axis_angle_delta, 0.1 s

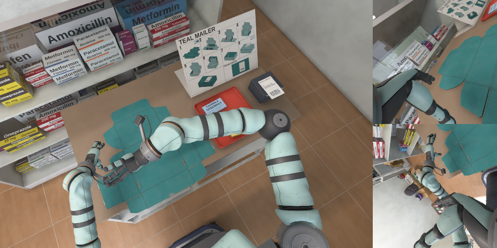R 470 127 1119, -15 95 29, -1 29 -96, 81, tips 13 -10 103, 18 89 104, 3 90 105. L 670 189 807, 22 -10 -97, -88 40 -24, 81, tips 13 10 103, 18 -89 104, 3 -90 105. Base. Camera 258 2 1719, 38 -20 -91, -46 -89 0

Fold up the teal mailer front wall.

right position: 10.1 -4.0 1.4; rotation: 0.44 0.77 -0.46 44.6; thumb: 0.0 0.0 0.0; index: 0.0 0.0 0.0; middle: 0.0 0.0 0.0
left position: 0.0 0.0 0.0
